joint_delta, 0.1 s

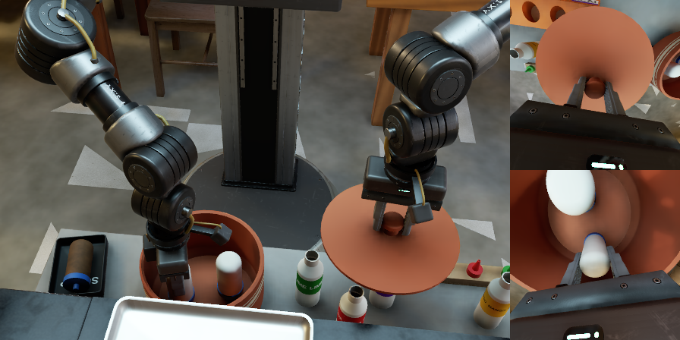R joints 84 1 -118 64 -62 6 51, 578 -74 83, 0 0 -100, 97 26 0, 43. L joints 105 33 -117 98 -70 10 147, 544 272 240, 0 0 -100, -11 -99 0, 33. Torso joints 696. Base. Camera 1115 125 963, -67 -8 -74, -11 99 0

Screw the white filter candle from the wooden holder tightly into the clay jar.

R476504543480469470690490 L503500501501497503501467 B500500500
